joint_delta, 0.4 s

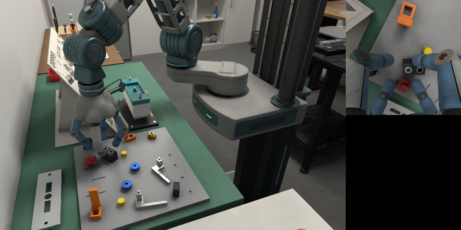R joints 34 -67 25 104 0 51 -44, 521 122 907, 0 0 -100, 21 98 0, 51, tips 0 -35 158, 35 0 157, 0 35 157, -35 0 157. Torso joints 590. Base. Camera 545 741 1359, -30 -80 -53, -93 36 -1

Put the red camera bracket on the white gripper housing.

R505496518508498469500493t500504500i495500499m500495499r505500499 B500500500
